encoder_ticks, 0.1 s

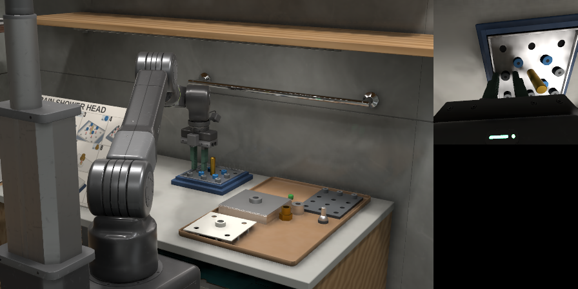R joints -27 73 31 0 76 26, 745 278 44, 0 0 -100, 2 -100 0, 26. Torso joints 476. Base. Camera -892 -849 677, 81 52 -27, 55 -84 1
1739,2874,2401,2046,2916,2346,26,476,0,0,2048

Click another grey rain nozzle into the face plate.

1739,2874,2400,2047,2916,2346,22,476,0,0,2048
